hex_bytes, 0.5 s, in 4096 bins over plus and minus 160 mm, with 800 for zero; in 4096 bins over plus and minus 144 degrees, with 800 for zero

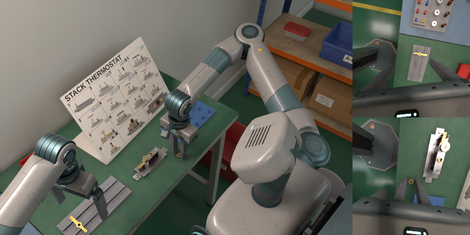R 2 1002 728, 1 100 -1, -77 1 63, 29. L -271 855 438, 0 100 0, -94 0 35, 128. Base. Camera 1026, -1 74 67, 100 1 0

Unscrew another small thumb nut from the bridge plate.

8E086251E7FB800B1EBF3800800800800800800000800800800
